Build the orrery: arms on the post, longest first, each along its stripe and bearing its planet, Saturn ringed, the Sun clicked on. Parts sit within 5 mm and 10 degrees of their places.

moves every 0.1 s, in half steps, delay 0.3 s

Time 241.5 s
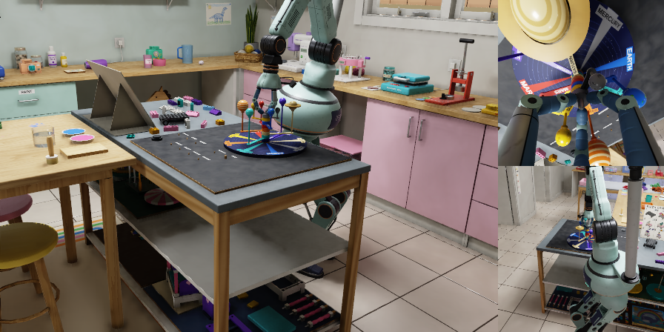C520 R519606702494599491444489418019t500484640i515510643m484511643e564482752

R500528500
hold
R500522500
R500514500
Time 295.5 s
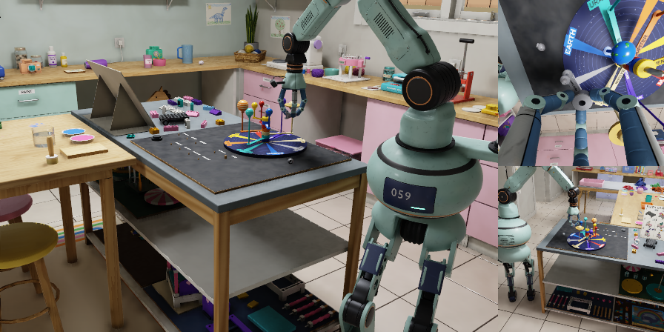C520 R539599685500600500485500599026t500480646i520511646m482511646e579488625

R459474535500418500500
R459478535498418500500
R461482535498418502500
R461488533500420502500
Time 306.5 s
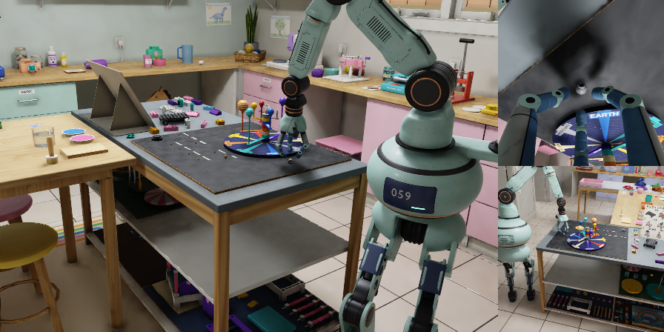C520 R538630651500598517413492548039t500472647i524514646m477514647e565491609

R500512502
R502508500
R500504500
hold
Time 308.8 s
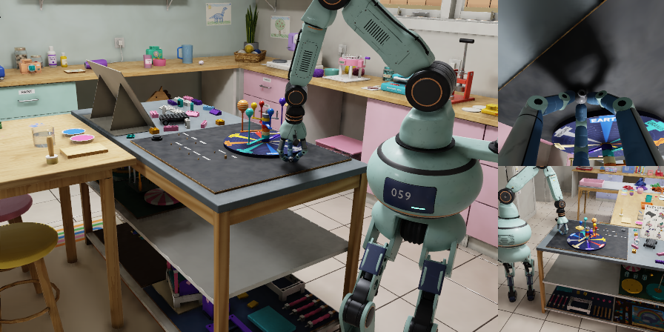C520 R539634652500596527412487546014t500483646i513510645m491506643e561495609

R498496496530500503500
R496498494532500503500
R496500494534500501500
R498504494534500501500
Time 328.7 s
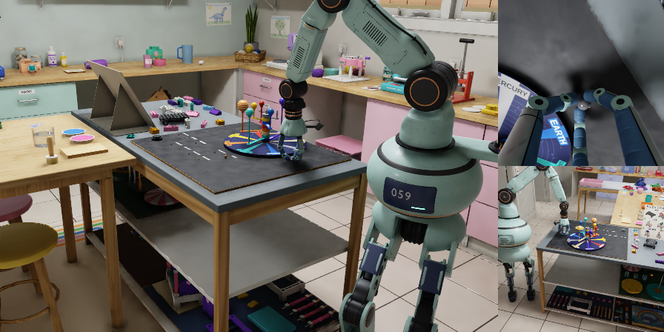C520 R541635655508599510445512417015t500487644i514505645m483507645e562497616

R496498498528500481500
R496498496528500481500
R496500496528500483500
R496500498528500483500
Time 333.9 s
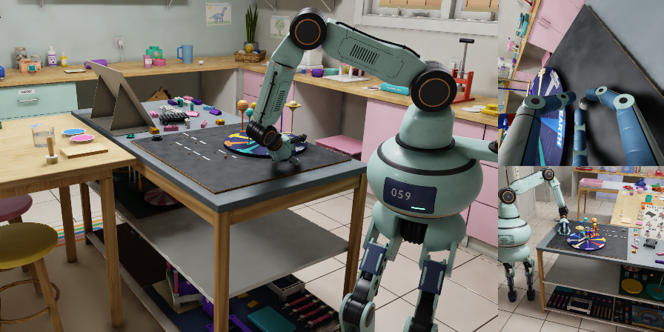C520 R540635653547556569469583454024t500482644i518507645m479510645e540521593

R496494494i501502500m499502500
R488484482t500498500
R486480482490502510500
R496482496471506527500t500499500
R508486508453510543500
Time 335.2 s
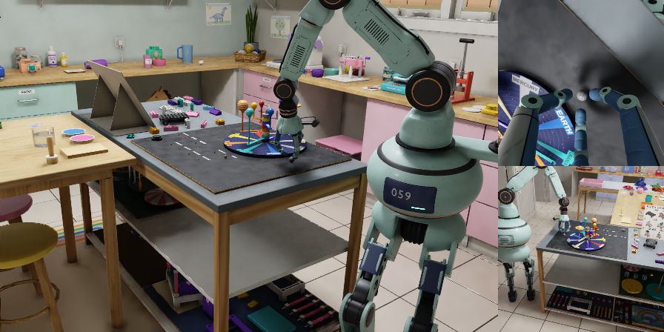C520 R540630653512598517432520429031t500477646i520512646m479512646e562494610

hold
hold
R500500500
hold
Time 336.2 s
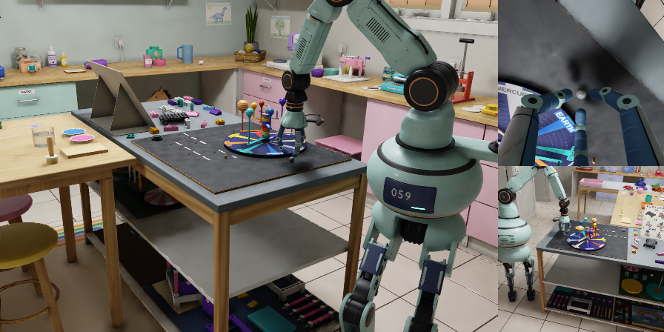C520 R540630654500600500428500430031t500477646i520512646m479512646e567493617

R500512500
hold
hold
hold
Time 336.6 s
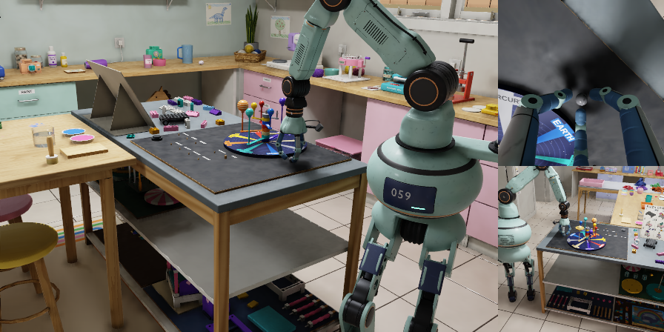C520 R540635654499600500428500430031t500477646i520512646m479512646e565497619

hold
hold
Rt500504500i496498500m504498500
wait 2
Rt500504500i496498500m504498500
Rt500504500i496498500m504498500
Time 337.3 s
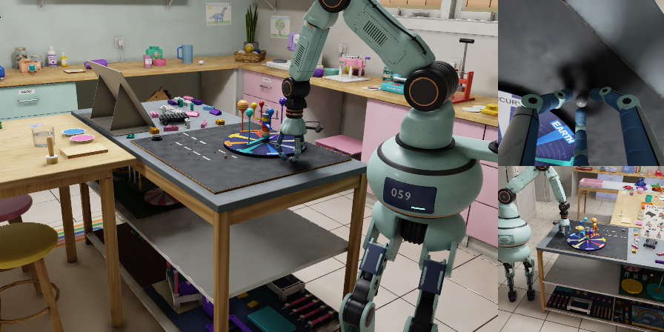C520 R540635654499600500428500430028t500478646i519511646m480511646e564497619

Ri496498500
Rt500504500i496498500m504498500
Rt500499500i499499500m501500500
Rt500503498i495497497m505497497
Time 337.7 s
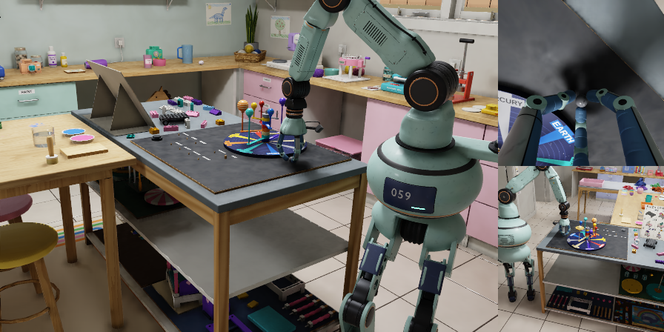C520 R540635654499600500428500430020t500483646i515509646m484509646e565497619

Rt500506497i491495495m509495495
Rt500507497i491495495
Rm508495496
hold
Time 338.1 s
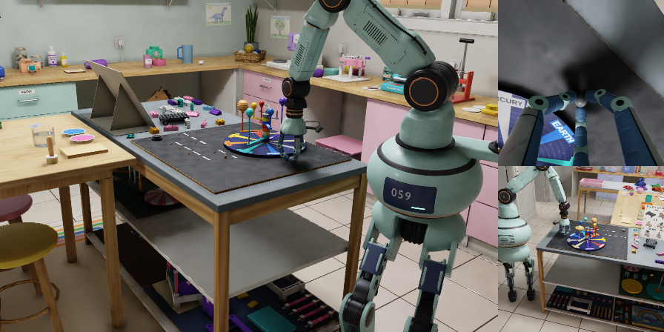C520 R540635654499600500428500430017t500483646i514508647m486508647e565497619

hold
R500490500
R500476502
R498458506
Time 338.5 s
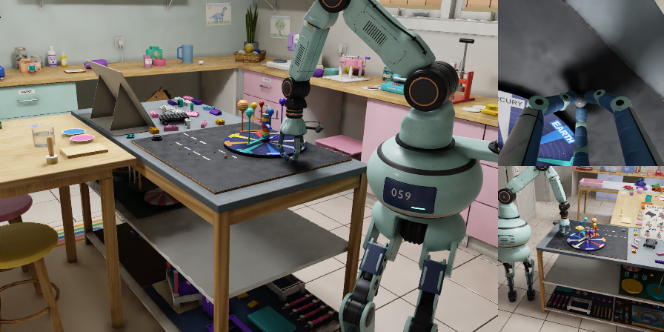C520 R540635654499600500428500430014t500485646i513507646m487508646e564497619

R496442516
R491426534500496500500
R487414550498494498500
R483414560498494498500
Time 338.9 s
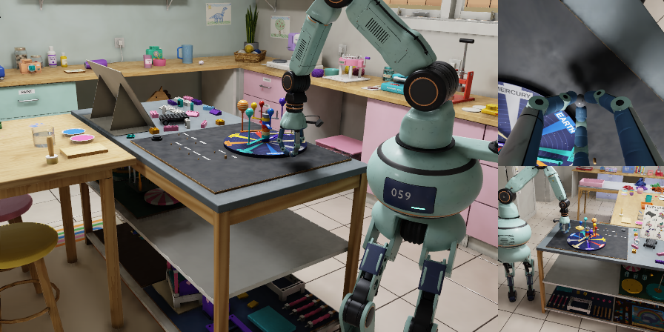C520 R539627655499600500428500430014t500485646i513507646m487508646e568492617

R482418566500492500500m507494496
R480422572500492500500
R478424575500492500500
R478432579500490500500
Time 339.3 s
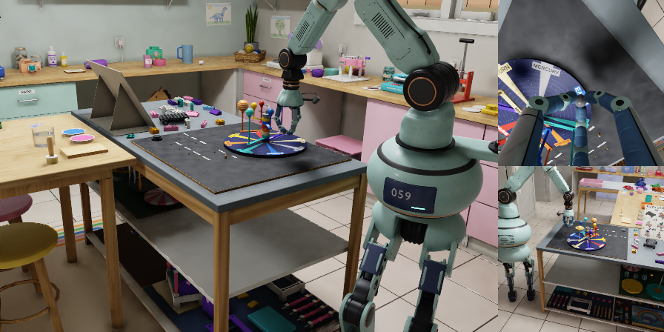C520 R536611666500600499431499427014t500485646i513507646m487508646e574487617

R478438583502490500500
R478458581500490500500
R478480575500490500500
R485510554
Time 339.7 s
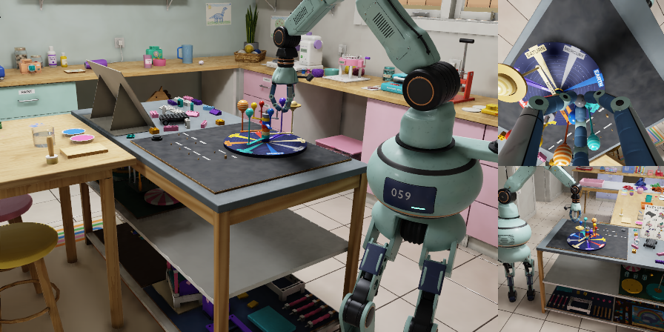C520 R532594682500600499437499423014t500484646i513507646m487507646e577488621

R491530530
R496526510
R498516502
R500508500
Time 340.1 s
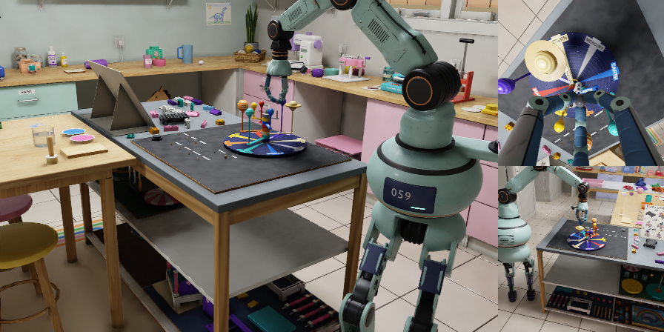C520 R528592696500600499441499419014t500484646i513507646m487507646e575495631

hold
hold
hold
hold
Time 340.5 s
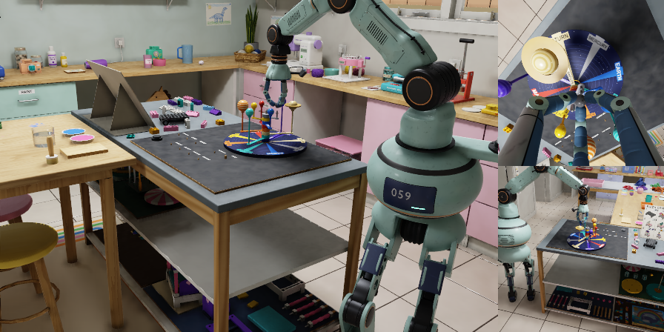C520 R528595697500600500441499419014t500484646i513507646m487507646e574498633

R500510498
R498518496502500500500
R498520498
R500514500
R500510500
R500508500
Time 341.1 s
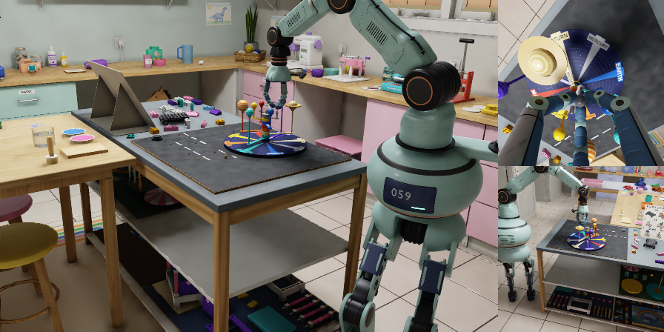C520 R527597697500600500441500419014t500484646i513507646m487507646e573498632

R498508500
hold
hold
Rt500507497i493496497m506494497
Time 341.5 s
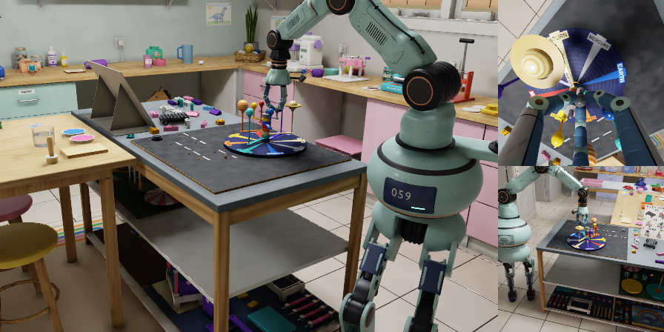C520 R528600696500600500441500419014t500484646i513507646m487507646e573499633

hold
hold
Rt500503498i497498498m503497498
Rt500499500i500500499m501500500
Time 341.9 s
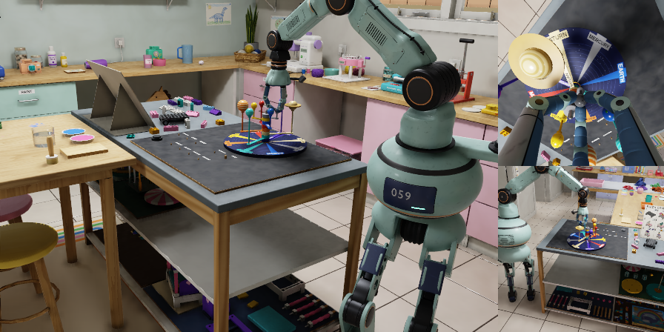C520 R527600696500600500441500419014t500484646i513507646m487507646e573499633

Rt500498500i502501500m498501500
Rt500496500i503502500m496502500
Ri503502500
Ri503502500m497502500
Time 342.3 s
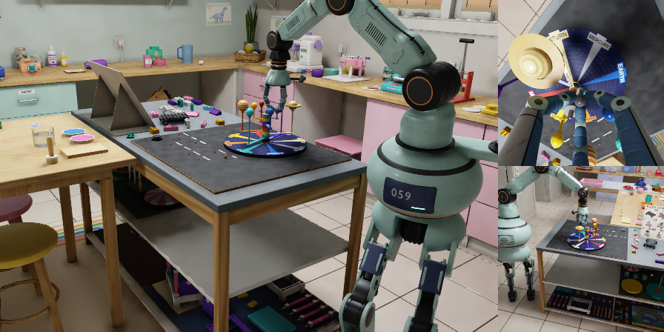C520 R527600696500600500441500419017t500483646i514508646m486507646e573499633

Ri503502500m498502500
Rt500499500
Rt500499501i502501501
Rt500499501
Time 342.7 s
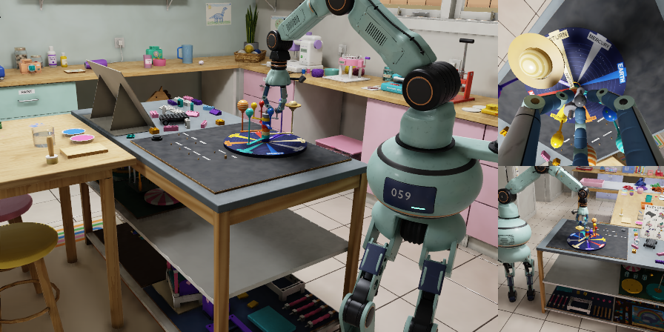C520 R527600696500600500441500419024t500480646i517510646m482510646e573499633

hold
Rt500499500
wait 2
R500482500
R502464496
R503454478500496500500
R503452456500494498500
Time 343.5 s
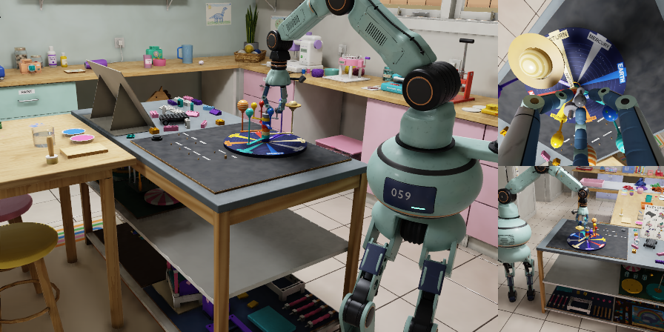C520 R527600696500600500441500419028t500478647i519511647m481510646e573499633

R506458426502490498500
R508470404502486496500
R509476394502486494500
R507480392502486494500
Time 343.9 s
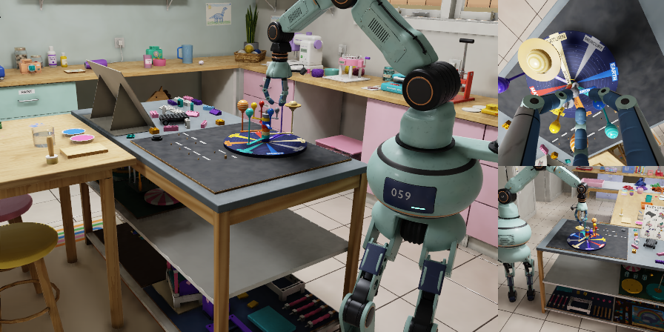C520 R528591692500600501443501418028t500478647i519511647m481510646e575493628

R507484394502484496500
R509486394502484496500
R509488394502486494500
R509488394502486494500
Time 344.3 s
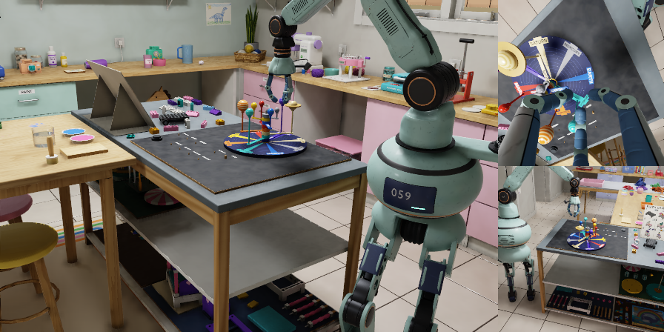C520 R530586670503600504451504413028t500478647i519511647m481510646e579481611

R509490392500486494500
R509490396500486494500
R507490396500486494500
R507492394502486494500
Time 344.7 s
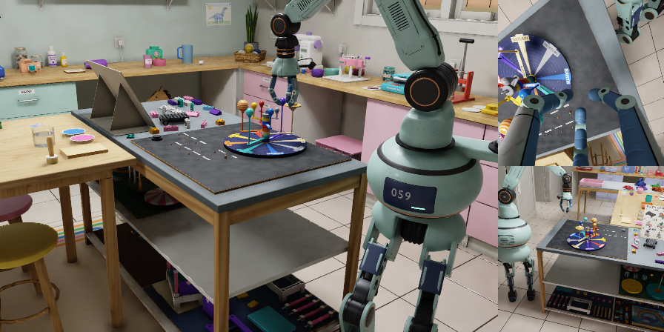C520 R532583644506600507463509407028t500478647i519511647m481510646e585472592

R509492394502486494500
R509492394500486494500
R509494394500486494500
R507494394500486494500
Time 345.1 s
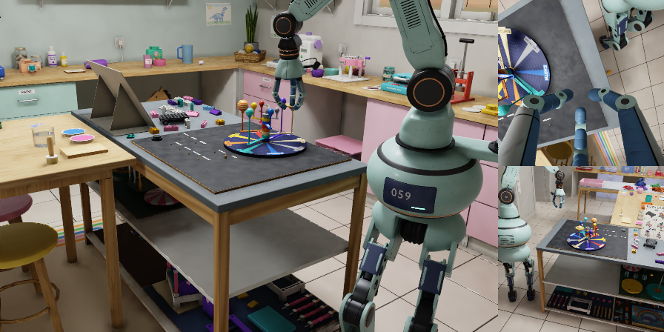C520 R533581624509599509472512405028t500478647i519511647m481510646e590470583

R507494392498486494500
R507494394498486494500
R507494396500486494500
R507494394500486494500
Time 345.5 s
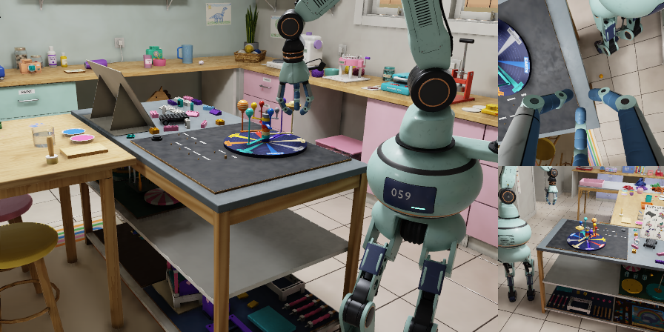C520 R535580600512599512483514402028t500478647i519511647m481510646e596468574

R507496392500486494500
R507496394498488494500
R507496392498488494500
R507498392498486494500
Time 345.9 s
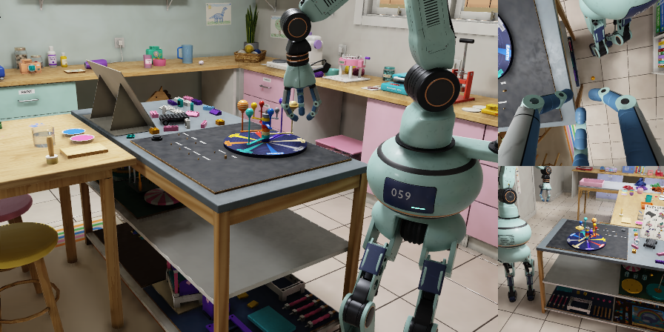C520 R538578574515598515496516401028t500478647i519511647m481510646e600467567

R507498390498486492500
R505498390498488492500
R505498392500488494500
R507498392500486494500
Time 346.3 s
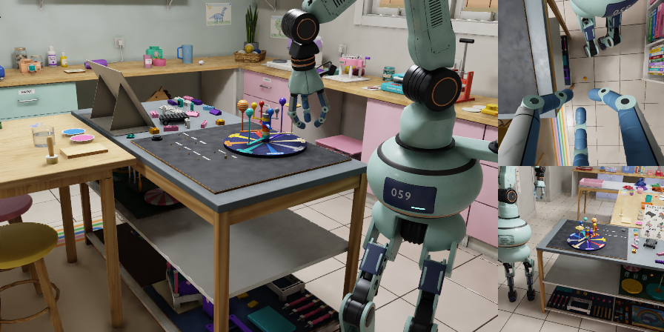C520 R540577551517597517507516402028t500478647i519511647m481510646e597469561

R507500390498488494500
R505502394498490494500
R506502400498490494500
R506502414498492496500
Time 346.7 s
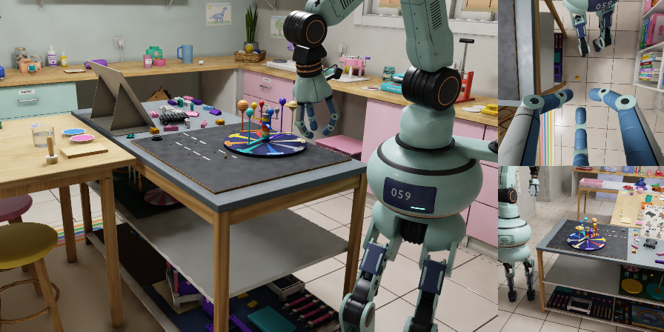C520 R541577530520596520516517403028t500478647i519511647m481510646e594472555

R506502432
R503502450
R501502470498500498500
R500502484
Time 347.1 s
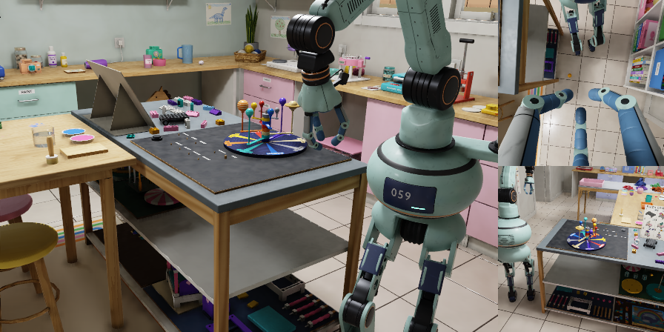C520 R543577507522595521525516404028t500478647i519511647m481510646e589479543

R500502492
hold
hold
hold
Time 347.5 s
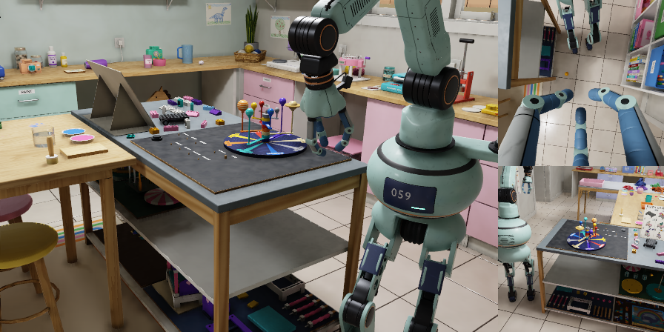C520 R543577502523595521525515404028t500478647i519511647m481510646e587481541

hold
B500500496
B503500484
B507499468
B510498452
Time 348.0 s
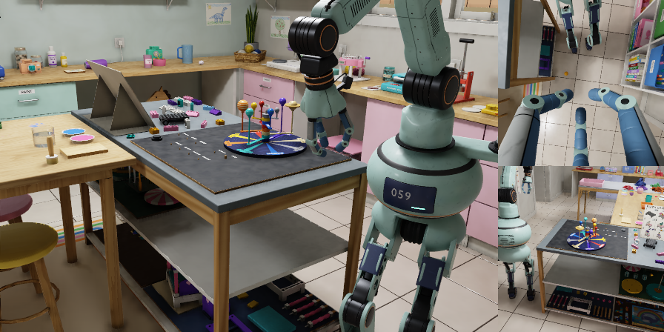C520 R543577501523595520525515404028t500478647i519511647m481510646e587481541

B512497441
B513497433
B513497432
B513498436
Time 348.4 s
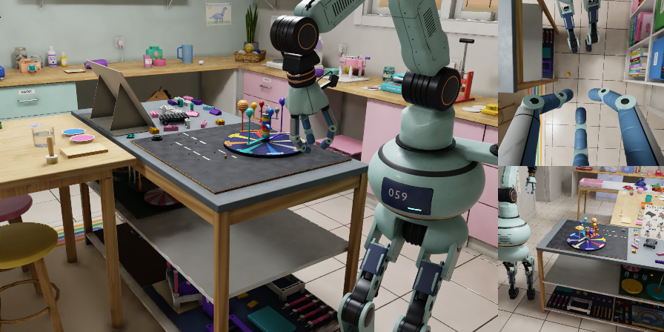C520 R534577508525595518514515402028t500478647i519511647m481510646e583481542

B512498444
B509498455
B505499470
B502500487
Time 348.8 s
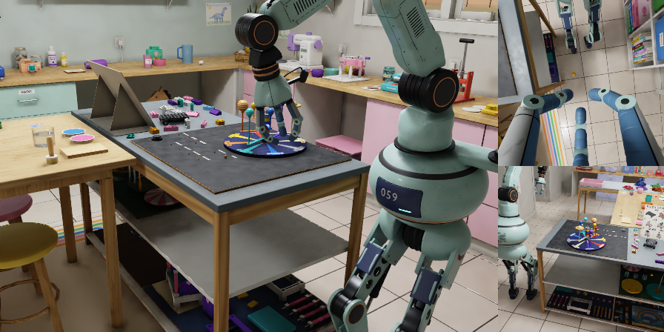C520 R516577524528595512492515401028t500478647i519511647m481510646e571481548

hold
hold
hold
hold
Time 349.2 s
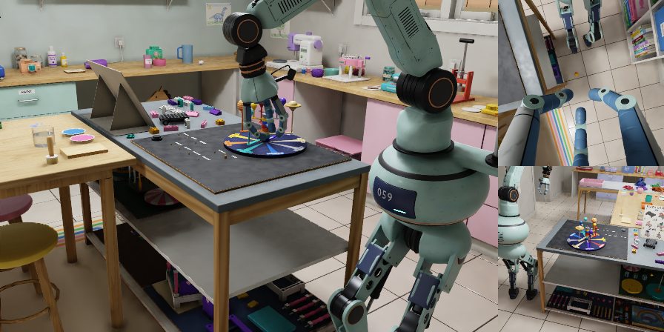C520 R513577529529595510487515402028t500478647i519511647m481510646e568481550

hold
R500504500
R500514500e500514500
R502524500e502528500
R502532502e504538500
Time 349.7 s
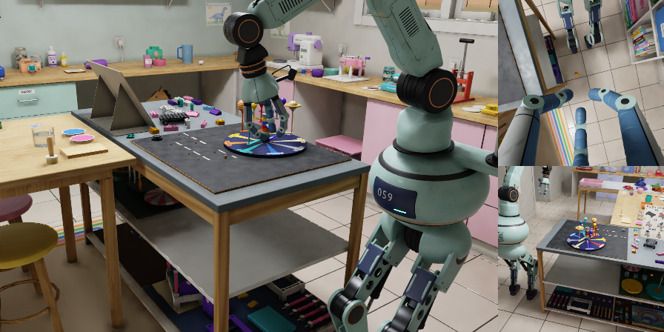C520 R513577529529595510487515402028t500478647i519511647m481510646e569481550

R502536502e502542500
R500546500e500546500
R498552498e496548498
R498546500e498544498
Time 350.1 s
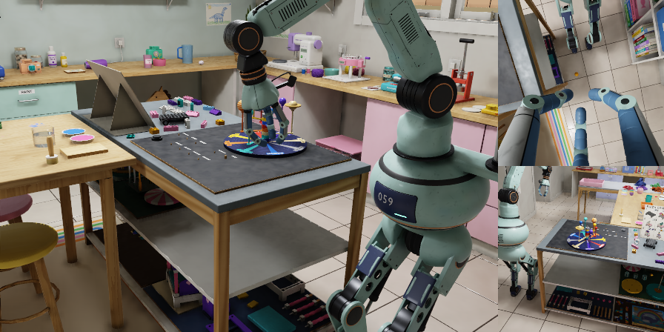C520 R513582529529595510487515402028t500478647i519511647m481510646e569486550

R500540500e500542500
R500542500e500542500
R500546500e498544498
R498542500e498542498
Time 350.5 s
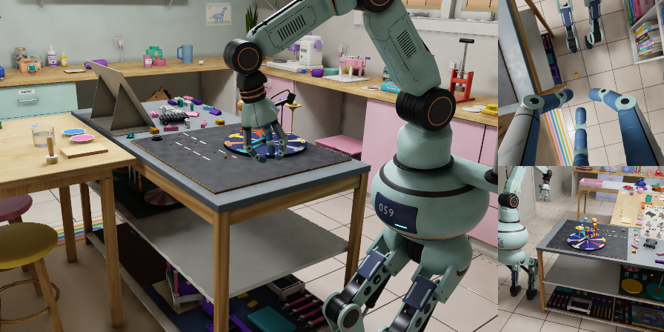C520 R513594529529595510487515402028t500478647i519511647m481510646e569498550

R498540500e498540498
R500540500e498540498
R500542498e498540498
R500542498e498542498
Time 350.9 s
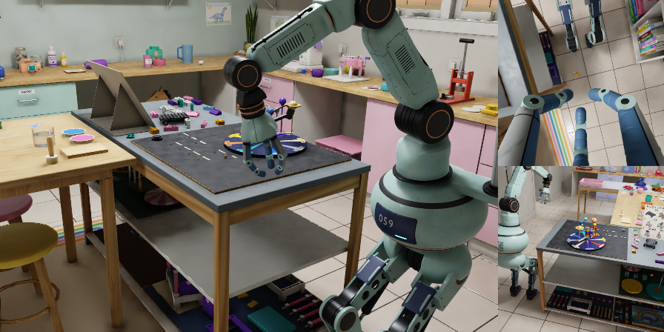C520 R513603529529595510487515402028t500478647i519511647m481510646e568507549

R500542500e498542498
R500544500e498544498
R498544500e498544496
R498544500e498544496
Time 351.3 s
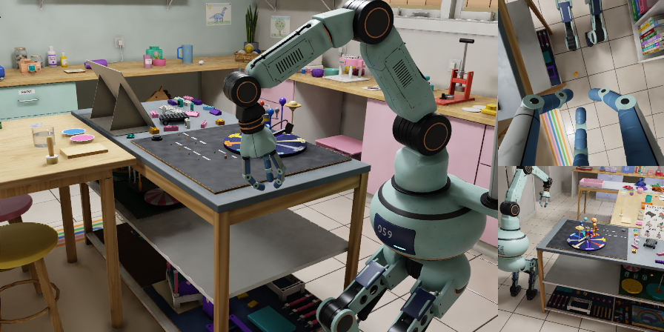C520 R513611529529595510487515402028t500478647i519511647m481510646e568514549

R500542500e500542496
R500542500e500542496
R500540500e500542496
R500540500e500540496
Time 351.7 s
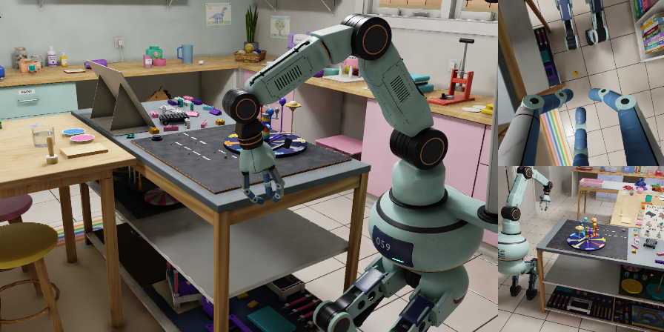C520 R512621529529595510487515402028t500478647i519511647m481510646e568523548

R502540500e500538496
R502540500e500538496
R500536500e500536498
R500532500e500532498
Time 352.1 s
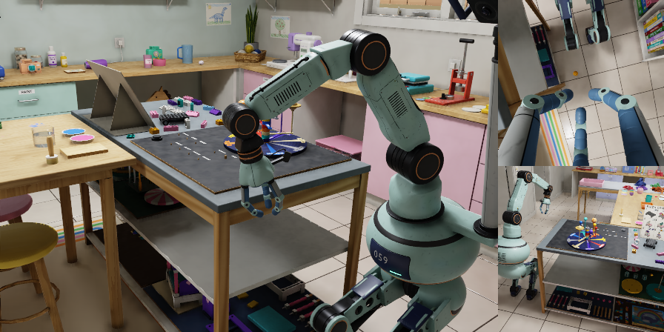C520 R513631529529595510487515402028t500478647i519511647m481510646e568534547

R502526500e500524500
R502518502e498516500
R500508502
hold
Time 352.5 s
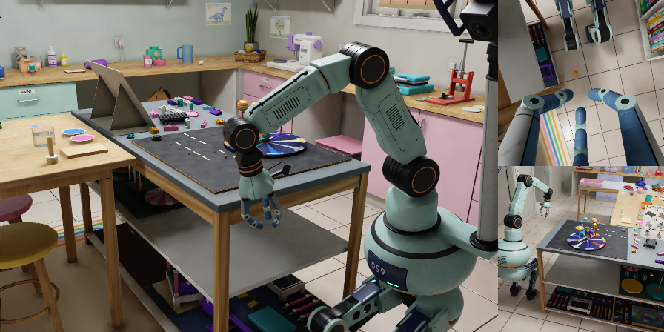C520 R513638529529595510487515402028t500478647i519511647m481510646e568540547

R500502500
hold
hold
R500516500t500495500i504503500m495503501
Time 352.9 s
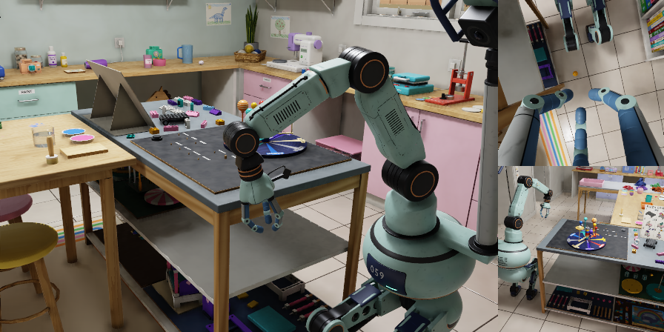C520 R513640529529595510487515402028t500478647i519511647m481510646e568542547

R500534500t500483500i514509500m485509501
R500554498500502502500t500482500i516509500m484510500
R500568500
R500584500500502502500
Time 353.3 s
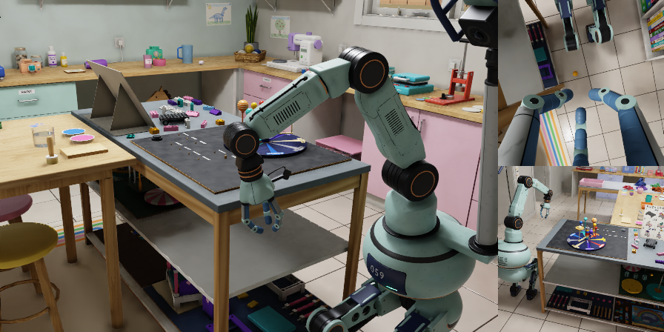C520 R513641529529595510487515402029t500477647i520511647m481511646e568542547

R502600500498502502500
R502604500498502504500i501501500
R500602502500502504500
R500602502500502504500
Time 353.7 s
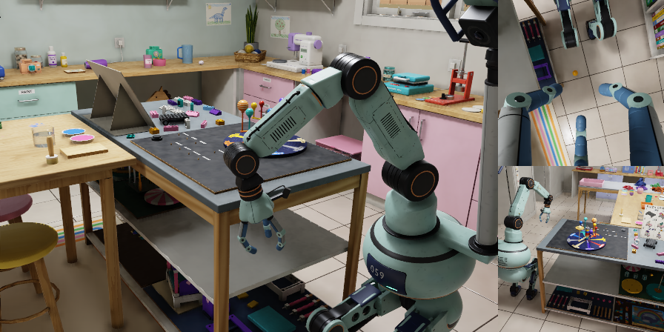C520 R513659529528595510485515402065t500459647i535520647m465520646e560548544

R502604502498504504500
R502602502
R500602502500502504500
R500602504500502504500
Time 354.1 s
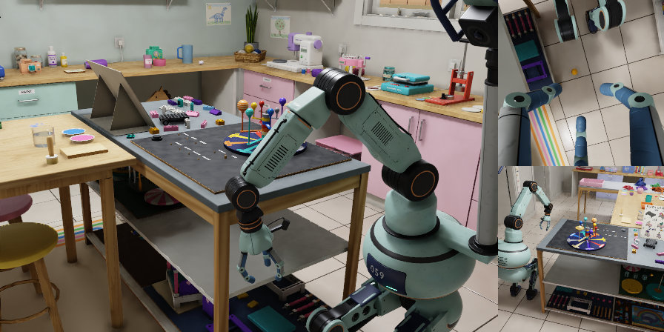C520 R513682530527596509483514402066t500459647i536520647m465521646e551558541

R502604504498504504500
R502602506498504504500
R502604508
R502606508500502504500
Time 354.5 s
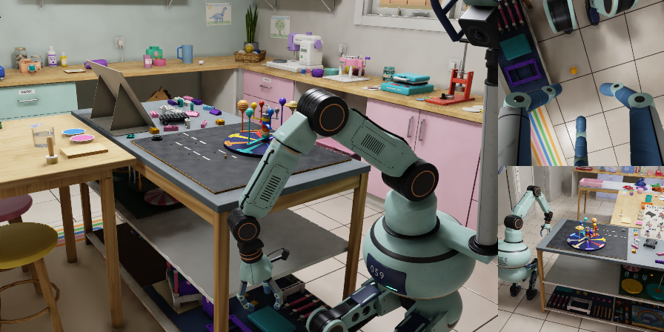C520 R513702530525596508481513403066t500459647i536520647m465521646e543569538

R504604508498504504500
R504602510498504504500
R504604512500502504500
R504602512500502504500
